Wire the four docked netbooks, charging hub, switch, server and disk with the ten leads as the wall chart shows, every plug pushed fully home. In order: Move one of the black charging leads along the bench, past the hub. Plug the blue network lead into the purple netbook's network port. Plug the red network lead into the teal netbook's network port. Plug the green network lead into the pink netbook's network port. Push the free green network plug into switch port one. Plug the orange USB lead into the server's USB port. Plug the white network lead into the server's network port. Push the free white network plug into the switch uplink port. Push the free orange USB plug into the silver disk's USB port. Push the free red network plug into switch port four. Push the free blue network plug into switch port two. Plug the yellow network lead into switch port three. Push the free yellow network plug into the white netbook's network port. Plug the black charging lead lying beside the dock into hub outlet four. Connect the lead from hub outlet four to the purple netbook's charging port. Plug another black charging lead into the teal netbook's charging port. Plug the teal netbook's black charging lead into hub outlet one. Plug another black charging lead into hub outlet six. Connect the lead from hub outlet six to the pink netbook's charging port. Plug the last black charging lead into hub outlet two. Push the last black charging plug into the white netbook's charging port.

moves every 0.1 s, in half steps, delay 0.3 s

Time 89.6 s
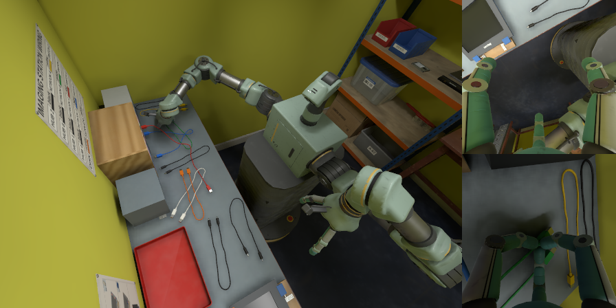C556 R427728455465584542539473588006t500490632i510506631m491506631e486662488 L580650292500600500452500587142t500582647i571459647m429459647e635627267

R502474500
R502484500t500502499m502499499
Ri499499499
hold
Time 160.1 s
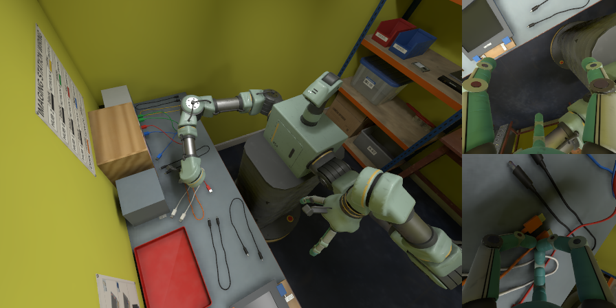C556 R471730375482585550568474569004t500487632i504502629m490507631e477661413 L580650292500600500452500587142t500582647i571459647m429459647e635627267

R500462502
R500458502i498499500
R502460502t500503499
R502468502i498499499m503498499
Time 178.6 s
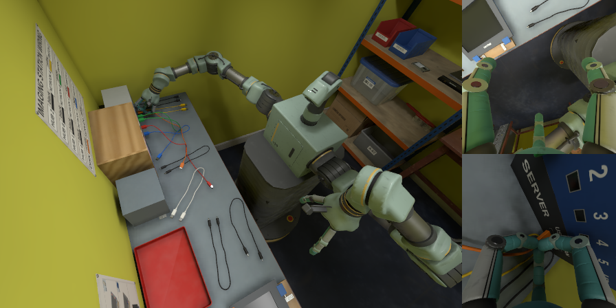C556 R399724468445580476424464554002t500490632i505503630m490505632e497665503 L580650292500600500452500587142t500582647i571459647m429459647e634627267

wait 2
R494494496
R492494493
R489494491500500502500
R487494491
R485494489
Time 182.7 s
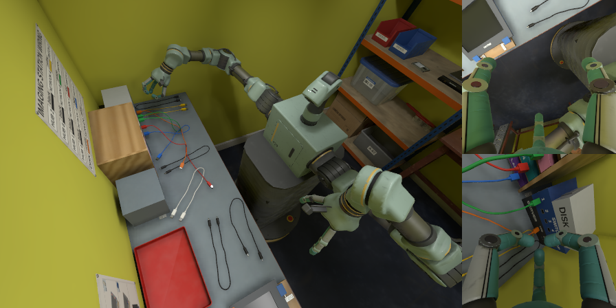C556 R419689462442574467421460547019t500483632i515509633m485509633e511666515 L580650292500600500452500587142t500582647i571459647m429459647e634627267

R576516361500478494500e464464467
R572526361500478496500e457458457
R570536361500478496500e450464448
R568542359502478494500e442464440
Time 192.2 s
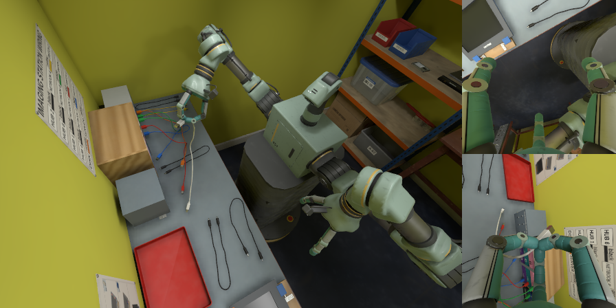C556 R475630370461565435409462517001t500491633i505503630m492506633e495619473 L580650292500600500452500587142t500582647i571459647m429459647e635627267

R510372531492506505500
R508384527494504504500
R508404523496504504500
R507436517
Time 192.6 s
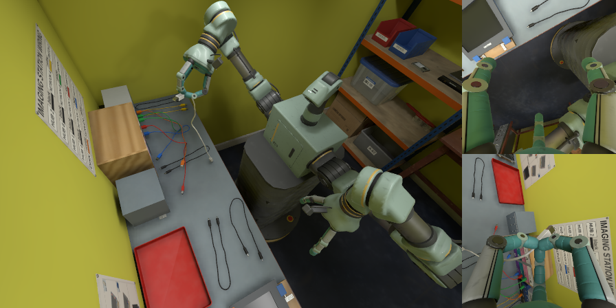C556 R476611374456561434411460522001t500491633i505503630m492506633e502611474 L580650292500600500452500587142t500582647i571459647m429459647e635627267

R503466510498502502500
hold
hold
hold
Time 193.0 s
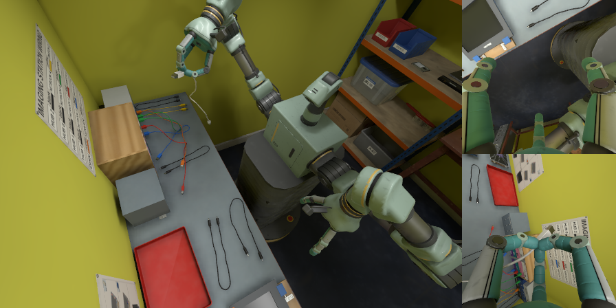C556 R477594378454558433412459525001t500491633i505503630m492506633e507605471 L580650292500600500452500587142t500582647i571459647m429459647e634627267

hold
hold
hold
hold
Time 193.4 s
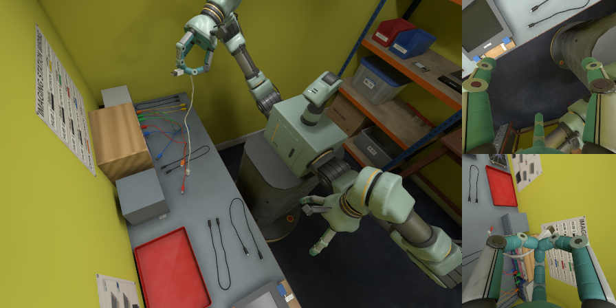C556 R477593378453558433412459526001t500491633i505503630m492506633e508604471 L580650292500600500452500587142t500582647i571459647m429459647e634627267

hold
hold
hold
hold
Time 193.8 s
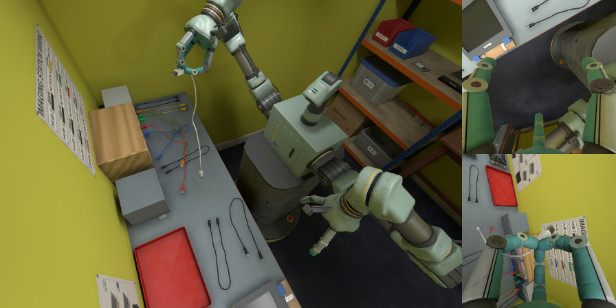C556 R477593378453558433412459526001t500491633i505503630m492506633e508604471 L580650292500600500452500587142t500582647i571459647m429459647e634627267

hold
hold
hold
hold
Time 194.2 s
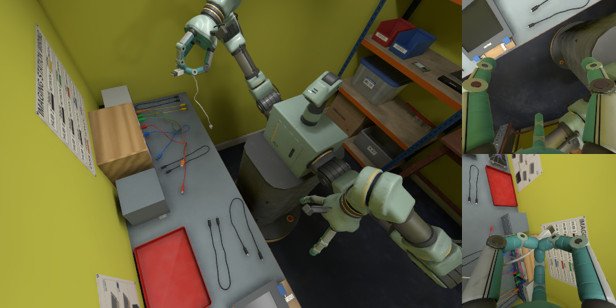C556 R477593378453558433412459526001t500491633i505503630m492506633e508604471 L580650292500600500452500587142t500582647i571459647m429459647e634627267

hold
hold
hold
hold
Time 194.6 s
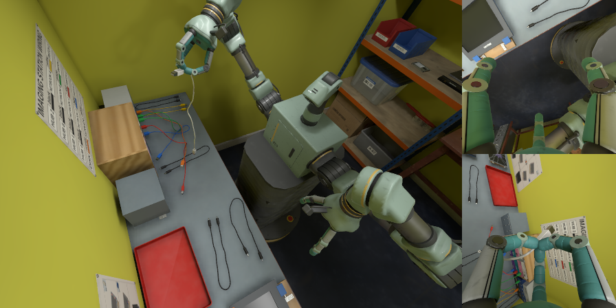C556 R477593378453558433412459526001t500491633i505503630m492506633e508604471 L580650292500600500452500587142t500582647i571459647m429459647e635627267

hold
hold
hold
hold
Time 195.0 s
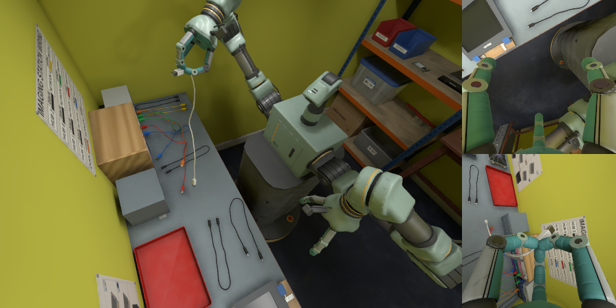C556 R477593378453558433412459526001t500491633i505503630m492506633e508604471 L580650292500600500452500587142t500582647i571459647m429459647e635627267

hold
hold
hold
hold
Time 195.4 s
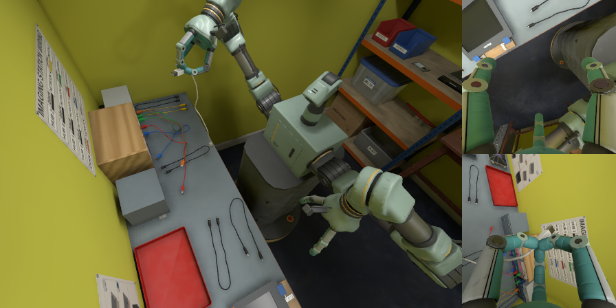C556 R477593378453558433412459526001t500491633i505503630m492506633e508604471 L580650292500600500452500587142t500582647i571459647m429459647e634627267

hold
hold
hold
hold
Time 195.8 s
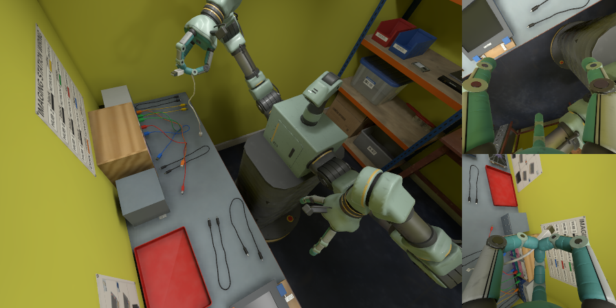C556 R477593378453558433412459526001t500491633i505503630m492506633e508604471 L580650292500600500452500587142t500582647i571459647m429459647e634627267

hold
hold
hold
hold
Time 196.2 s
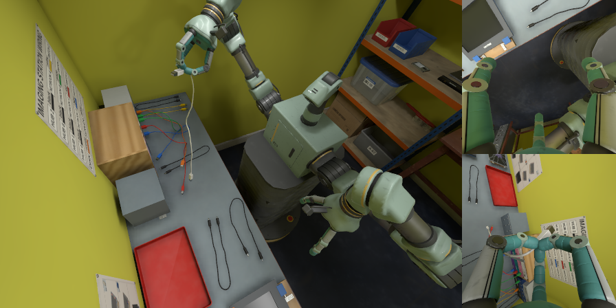C556 R477593378453558433412459526001t500491633i505503630m492506633e508604471 L580650292500600500452500587142t500582647i571459647m429459647e634627267

hold
hold
hold
hold
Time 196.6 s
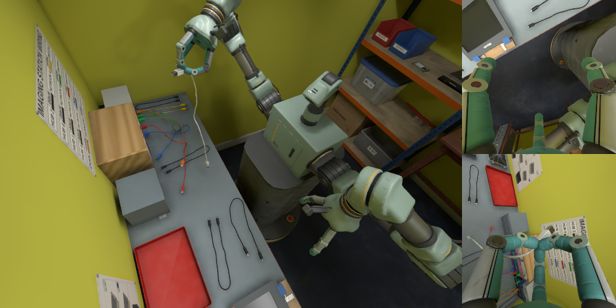C556 R477593378453558433412459526001t500491633i505503630m492506633e508604471 L580650292500600500452500587142t500582647i571459647m429459647e634627267

hold
hold
hold
hold
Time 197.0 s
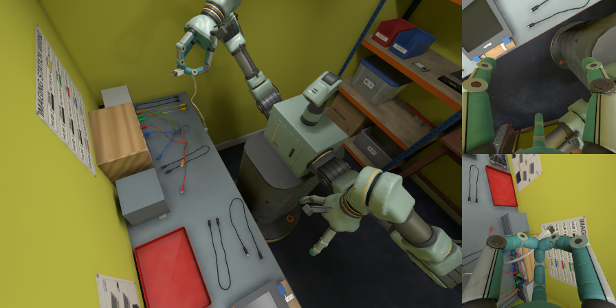C556 R477593378453558433412459526001t500491633i505503630m492506633e508604471 L580650292500600500452500587142t500582647i571459647m429459647e634627267

hold
hold
hold
hold
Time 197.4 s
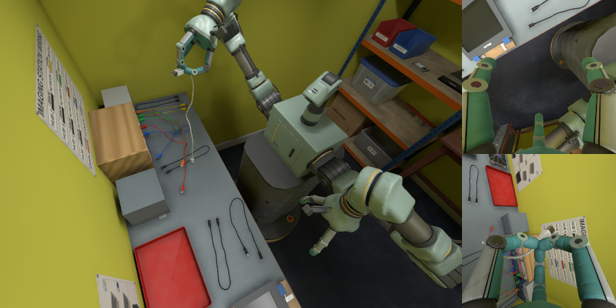C556 R477593378453558433412459526001t500491633i505503630m492506633e508604471 L580650292500600500452500587142t500582647i571459647m429459647e634627267

hold
hold
hold
hold
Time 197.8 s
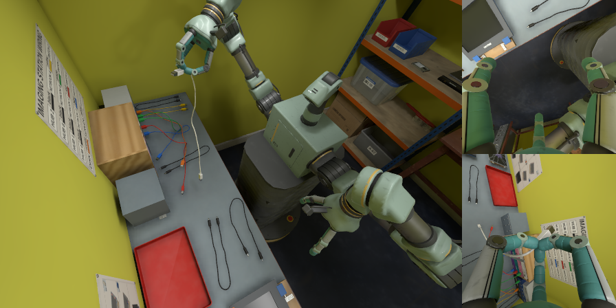C556 R477593378453558433412459526001t500491633i505503630m492506633e508604471 L580650292500600500452500587142t500582647i571459647m429459647e634627267

hold
hold
hold
hold
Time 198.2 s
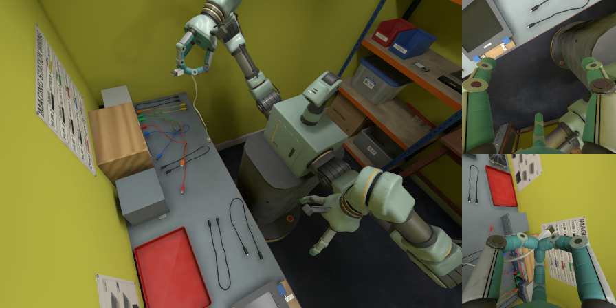C556 R477593378453558433412459526001t500491633i505503630m492506633e508604471 L580650292500600500452500587142t500582647i571459647m429459647e634627267

hold
hold
hold
hold
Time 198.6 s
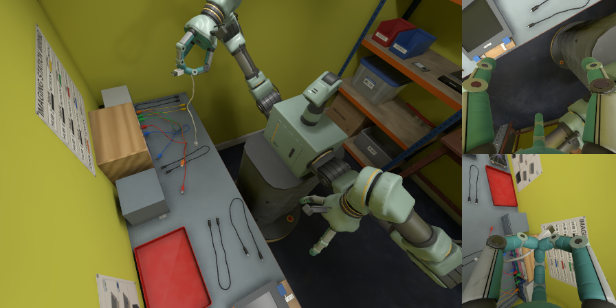C556 R477593378453558433412459526001t500491633i505503630m492506633e508604471 L580650292500600500452500587142t500582647i571459647m429459647e634627267

hold
hold
hold
hold
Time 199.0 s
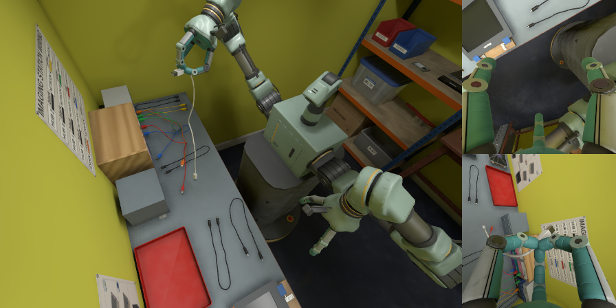C556 R477593378453558433412459526001t500491633i505503630m492506633e508604471 L580650292500600500452500587142t500582647i571459647m429459647e634627267

hold
hold
hold
hold
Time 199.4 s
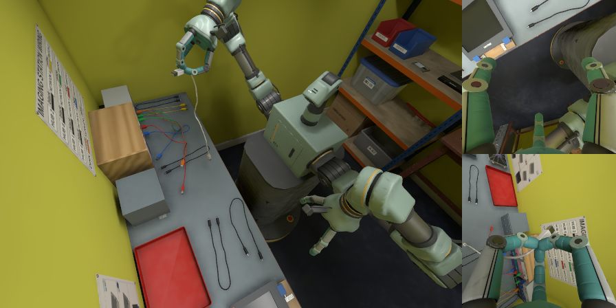C556 R477593378453558433412459526001t500491633i505503630m492506633e508604471 L580650292500600500452500587142t500582647i571459647m429459647e634627267

hold
hold
hold
hold
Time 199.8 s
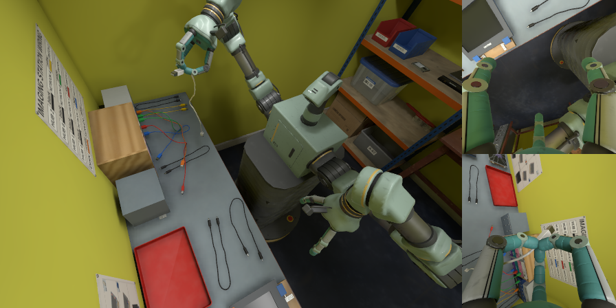C556 R477593378453558433412459526001t500491633i505503630m492506633e508604471 L580650292500600500452500587142t500582647i571459647m429459647e634627267

hold
hold
hold
hold
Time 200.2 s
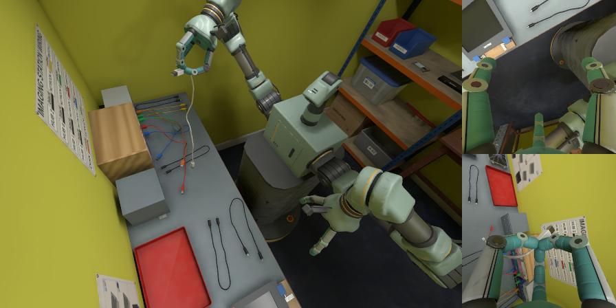C556 R477593378453558433412459526001t500491633i505503630m492506633e508604471 L580650292500600500452500587142t500582647i571459647m429459647e634627267

hold
hold
hold
hold
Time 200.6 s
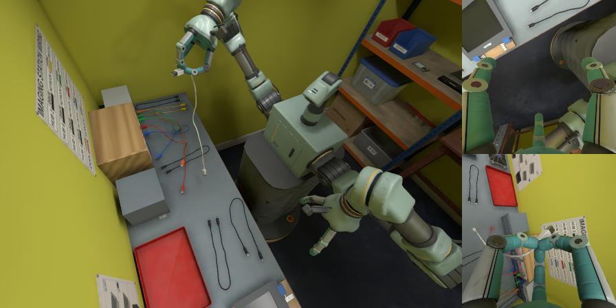C556 R477593378453558433412459526001t500491633i505503630m492506633e508604471 L580650292500600500452500587142t500582647i571459647m429459647e634627267

hold
hold
hold
hold
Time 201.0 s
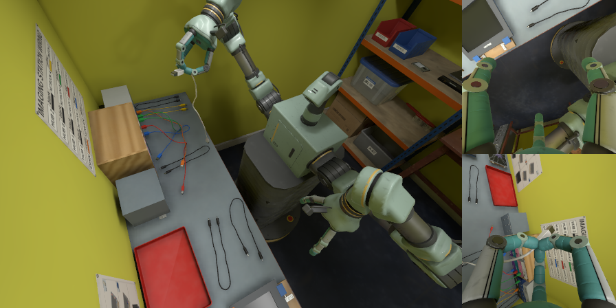C556 R477593378453558433412459526001t500491633i505503630m492506633e508604471 L580650292500600500452500587142t500582647i571459647m429459647e634627267

hold
hold
hold
hold
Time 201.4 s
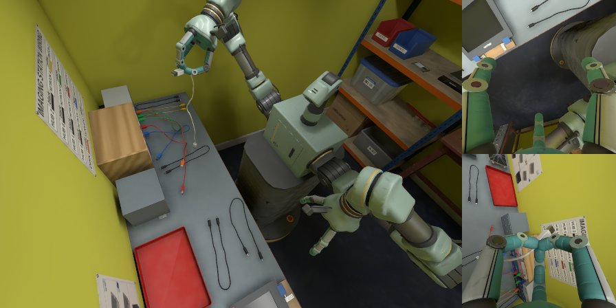C556 R477593378453558433412459526001t500491633i505503630m492506633e508604471 L580650292500600500452500587142t500582647i571459647m429459647e634627267

hold
hold
hold
hold
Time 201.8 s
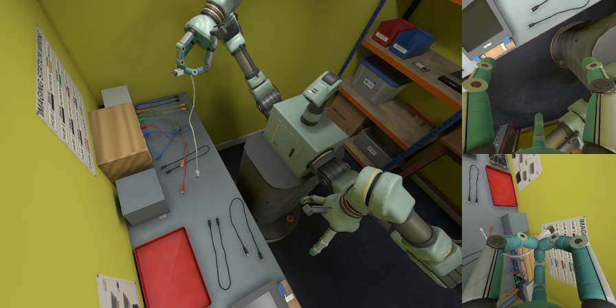C556 R477593378453558433412459526001t500491633i505503630m492506633e508604471 L580650292500600500452500587142t500582647i571459647m429459647e634627267

hold
hold
hold
hold
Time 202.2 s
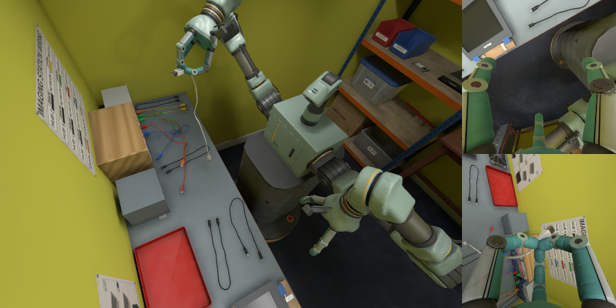C556 R477593378453558433412459526001t500491633i505503630m492506633e508604471 L580650292500600500452500587142t500582647i571459647m429459647e634627267

R503526518
R501554536
R491576570
R481580601
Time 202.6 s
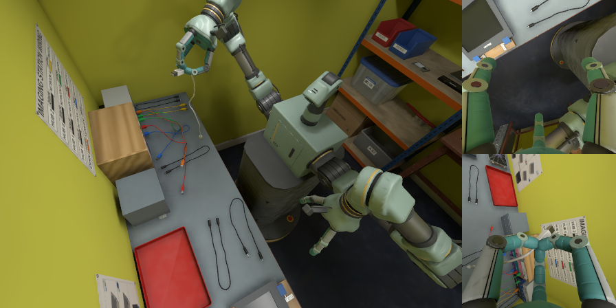C556 R477593378453558433412459526001t500491633i505503630m492506633e508604471 L580650292500600500452500587142t500582647i571459647m429459647e634627267

R467568628t500508495i494496496m510493492
R456550643t500509494i493495495m511492491
R447532651502502498500t500509493i491495493m513491489
R443518652502506498500t500510493i491494493
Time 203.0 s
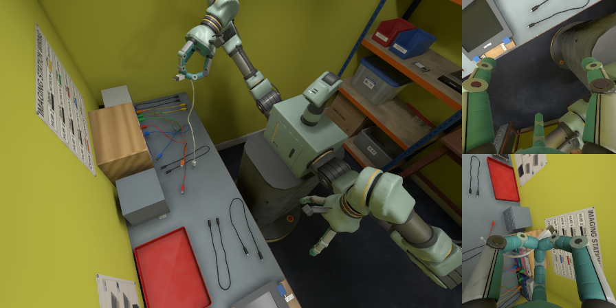C556 R475605389453557433413459526001t500491633i505503630m492506633e505613482 L580650292500600500452500587142t500582647i571459647m429459647e635627267

R439510652504510498500e508562555
R437508652504512496500e507554543
R435508652504512496500
R435510652504514496500
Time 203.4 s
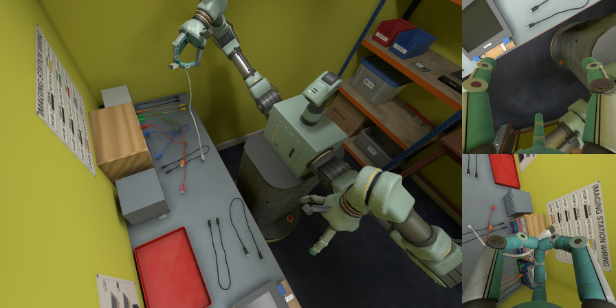C556 R467610411453558433413459527001t500491633i505503630m492506633e506627497 L580650292500600500452500587142t500582647i571459647m429459647e635627267

R433514650506516496500
R433524646506518496500
R432546633506518494500
R431570619506518494500
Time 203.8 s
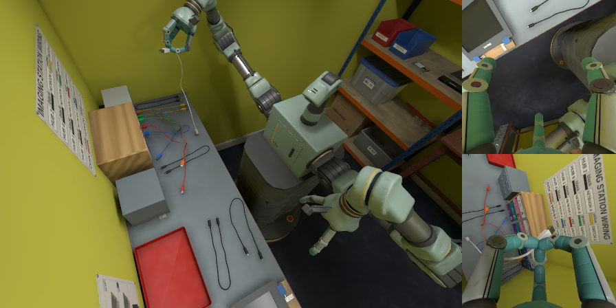C556 R456612436450560437414460532001t500491633i505503630m492506633e508635504 L580650292500600500452500587142t500582647i571459647m429459647e634627267

R435600600506518494500
R440620580506520494500t500509493i492495494m512492490
R447636562504520494500t500508495i494496496m510493492
R452642551504520496500
